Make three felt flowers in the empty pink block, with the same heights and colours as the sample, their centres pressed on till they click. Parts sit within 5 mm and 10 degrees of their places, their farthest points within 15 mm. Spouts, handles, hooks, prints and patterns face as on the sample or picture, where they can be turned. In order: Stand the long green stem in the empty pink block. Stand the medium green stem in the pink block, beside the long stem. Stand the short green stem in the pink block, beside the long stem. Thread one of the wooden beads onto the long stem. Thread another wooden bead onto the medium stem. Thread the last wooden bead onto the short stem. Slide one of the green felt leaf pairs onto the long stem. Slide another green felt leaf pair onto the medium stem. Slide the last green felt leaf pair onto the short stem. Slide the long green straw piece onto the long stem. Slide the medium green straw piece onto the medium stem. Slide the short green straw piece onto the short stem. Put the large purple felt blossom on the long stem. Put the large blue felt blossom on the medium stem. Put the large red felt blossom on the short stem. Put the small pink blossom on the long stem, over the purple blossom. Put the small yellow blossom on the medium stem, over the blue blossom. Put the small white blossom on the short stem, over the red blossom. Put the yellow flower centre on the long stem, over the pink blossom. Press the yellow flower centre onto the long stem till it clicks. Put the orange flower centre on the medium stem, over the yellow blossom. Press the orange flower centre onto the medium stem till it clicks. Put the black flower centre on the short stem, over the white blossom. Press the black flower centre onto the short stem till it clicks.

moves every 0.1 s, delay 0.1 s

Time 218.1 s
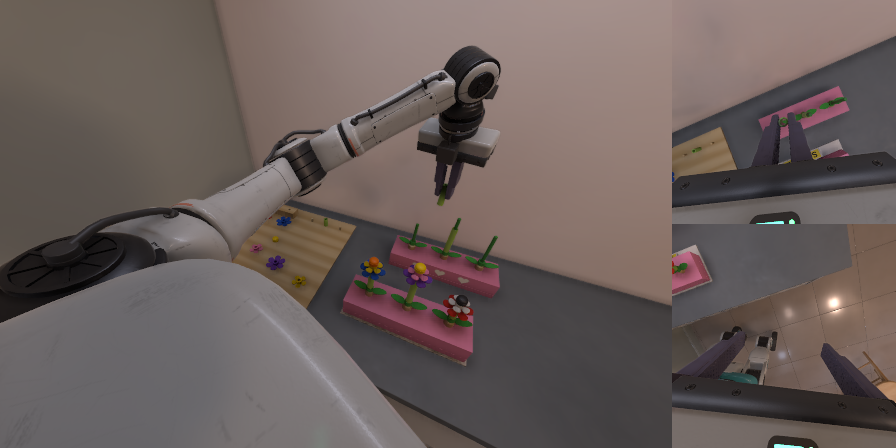C540 R596557227500600500562500422128e592495153 L568577370523594526576500435014e483548346 E551540

L548497474501505499500
L547501475501504499500
L542506478500503499500e533492479
L534512482500503499500e525495483
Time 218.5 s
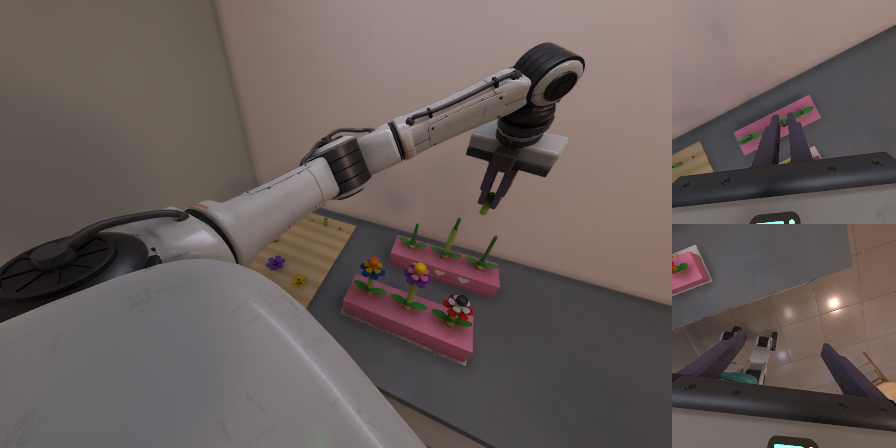C540 R596557227500600500562500422128e592495153 L588577358524594525572500430014e502544337 E551540

L521515489
L510514495500501500500
L503509498
L501505500
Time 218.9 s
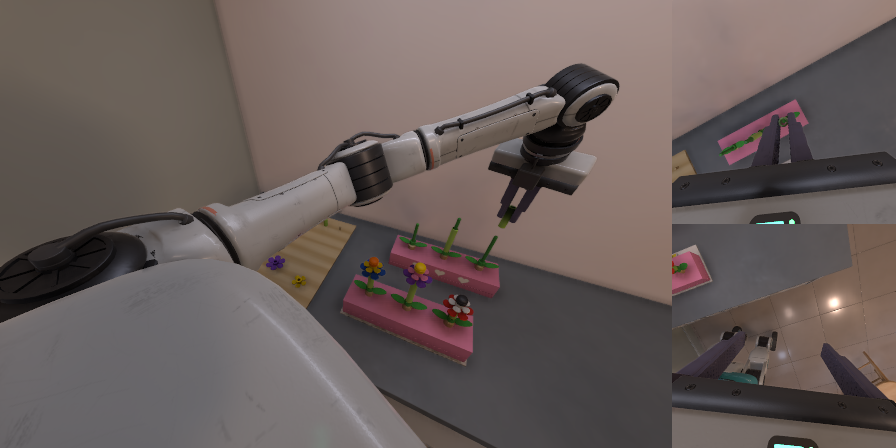C540 R596557227500600500562500422128e592495153 L596582354524594524570500429014e509543331 E551540

hold
L500500500
hold
L500503500500500499500
L499509500
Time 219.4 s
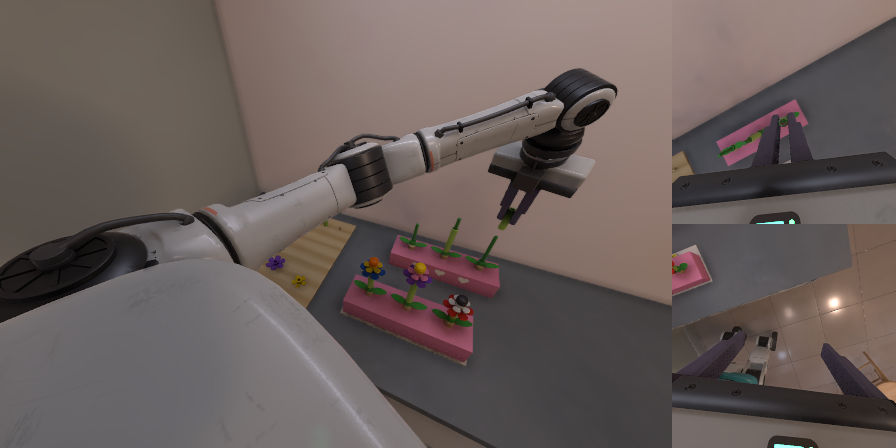C540 R596557227500600500562500422128e592495153 L597583354525594524570500428014e509544331 E551540

L499513500
L500514500
L500512500
L500509500
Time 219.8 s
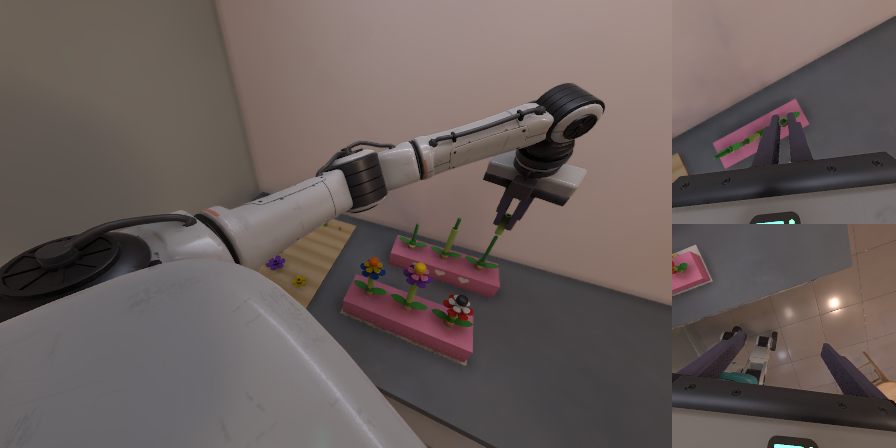C540 R596557227500600500562500422128e592495153 L596588354525594524570500428014e508547332 E551540

L500512500
L501519500
L501526500
L501532500
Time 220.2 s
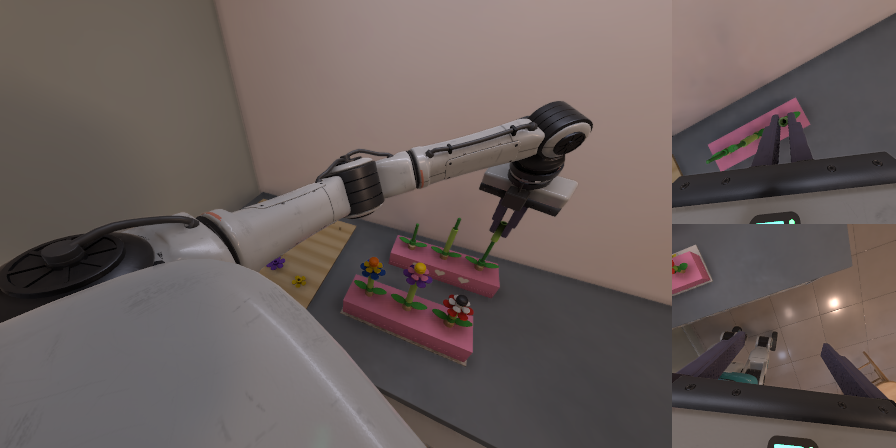C540 R596557227500600500562500422128e592495153 L597594354525594524570500428014e507551332 E551540

L500532500
L500528500
L501521500
L501514500
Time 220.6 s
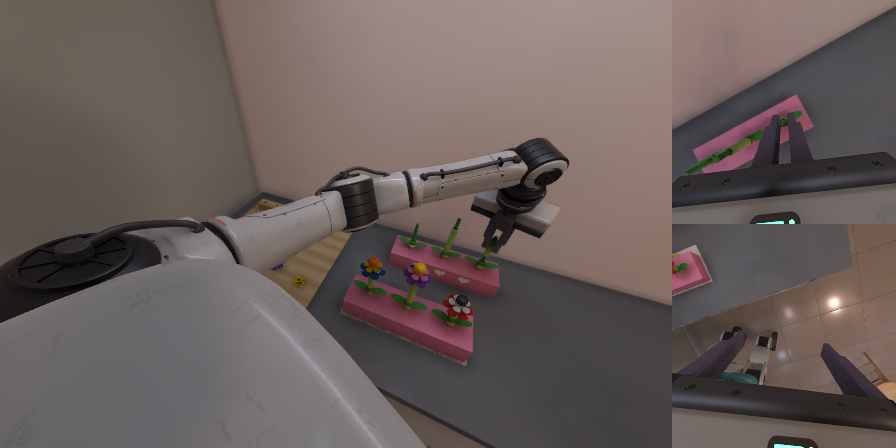C540 R596557227500600500562500422128e592495153 L597607354525594524570500429014e506557331 E551540

L500508499
hold
L500500500
hold
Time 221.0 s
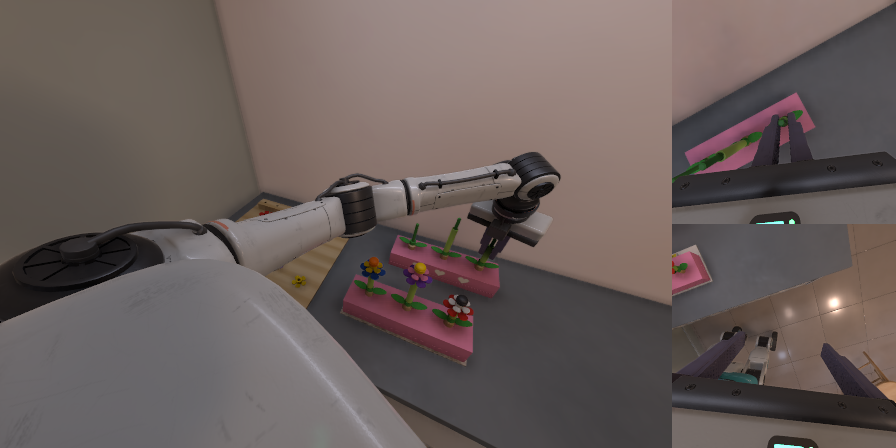C540 R596557227500600500562500422128e592495153 L597611354525594524570500428014e506560331 E551540

hold
L500500500500500500510
hold
hold
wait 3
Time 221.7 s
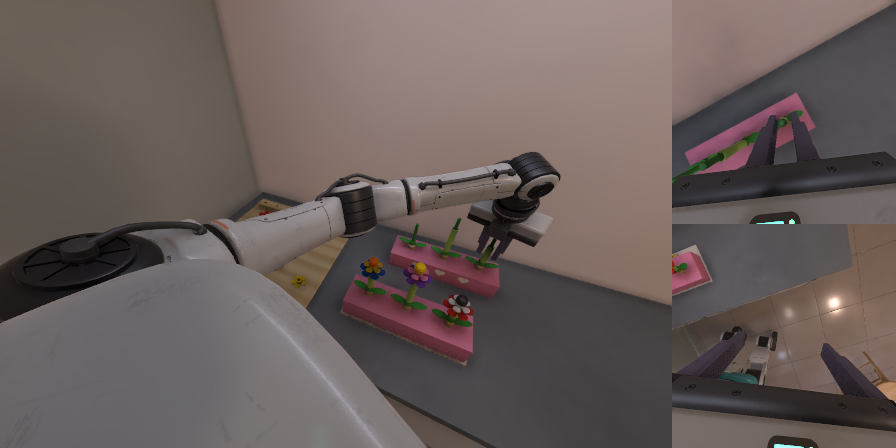C540 R596557227500600500562500422128e592495153 L597611354525594524570500428024e506560331 E551540

L498497498
L495493495
L490486491
L485480487e486495511
L480473485500499500507
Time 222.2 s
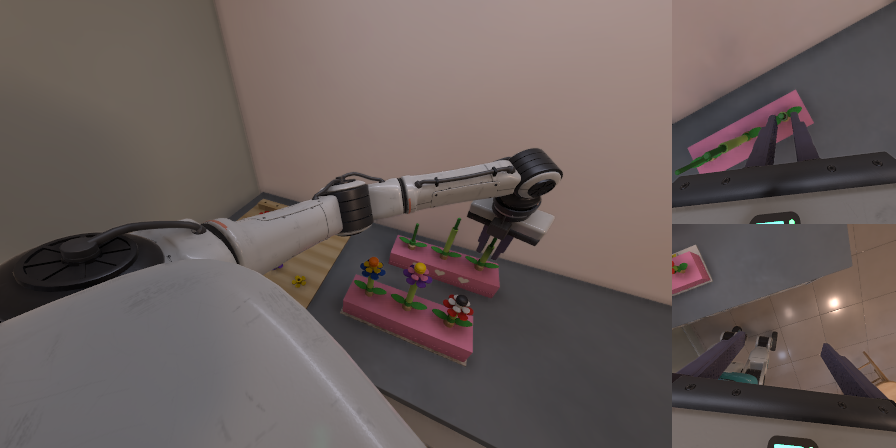C540 R596557227500600500562500422128e592495153 L595608352525594524570500428024e504559333 E551540

L474466487500498500500
L468463494500497500500
L463464505499497501500
L460470516499497501500
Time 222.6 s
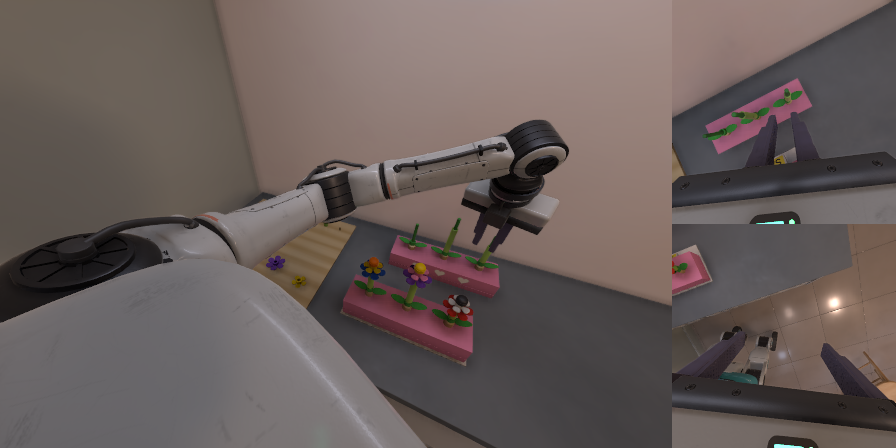C540 R596557227500600500562500422128e592495153 L584594347526593526572500430030e496557339 E551540

L458479524499496501500
L457488529500495501500
L457496532500495501500
L458502533499495500500e458498511
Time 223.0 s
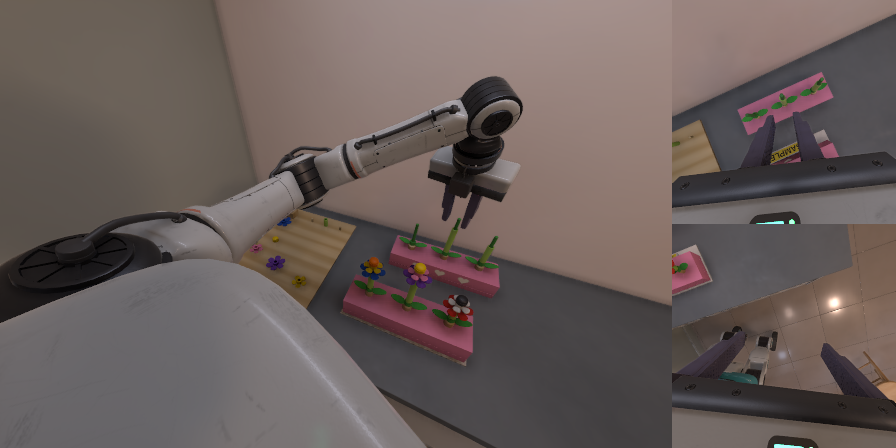C540 R596557227500600500562500422128e592495153 L566585356524593527576500435031e483554345 E551540

L458508533499495500500e458500508
L458512532500495501500e458502505
L459515531500495501500e460504502
L459517530500494500500e460502500
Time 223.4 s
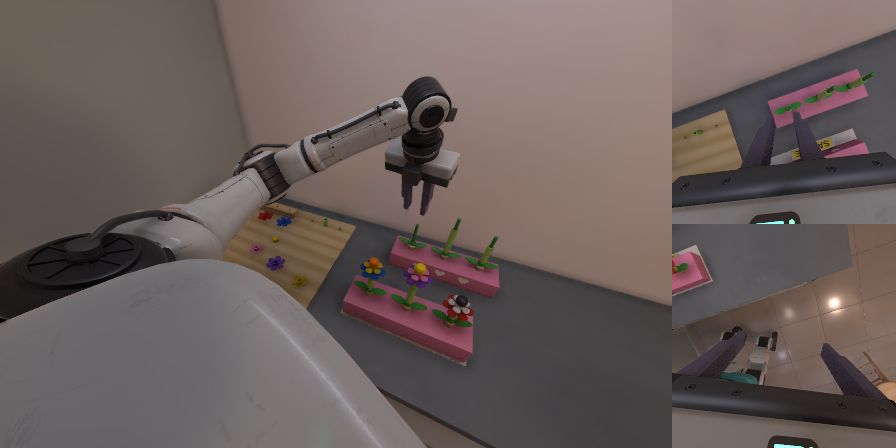C540 R596557227500600500562500422128e592495153 L548588370522594528580499440031e464555349 E551540

L459519530500494500500
L459521529500495500500
L460523528500495501500
L460524527500495501500
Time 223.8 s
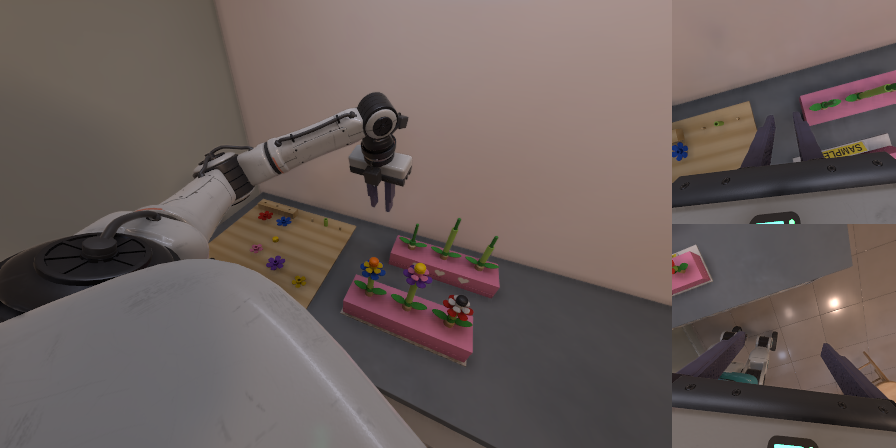C540 R596557227500600500562500422128e592495153 L530596384519594529585499447031e447555348 E551540

L460525527500495500500
L460525526500495500500
L461526525500495500500
L462527524500496500500
